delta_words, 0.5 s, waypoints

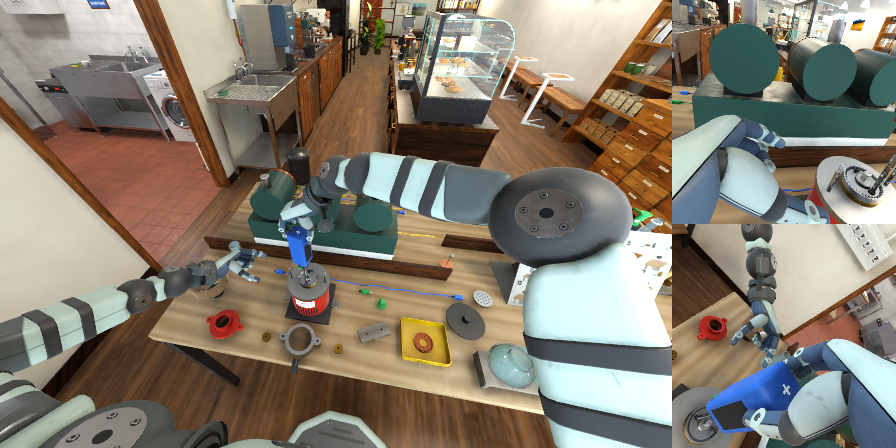R -90 408 366, 1 100 -2, -97 1 25, 35, tips 20 11 104, 19 61 105, 5 58 103, -8 32 49. L -219 550 375, 86 50 0, 0 -1 -100, 49, tips 13 2 105, 13 -81 106, 5 -37 62, -9 -34 55. Base. Head 10 45. Camera 1565, 0 71 71, 100 0 0

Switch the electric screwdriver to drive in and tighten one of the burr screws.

R right 1 down 6 tipaway 0 close 15t499531491i499483495m500488495r500500500 L away 1 open 1t500500500i500500500m500500499r500500500 B500500500
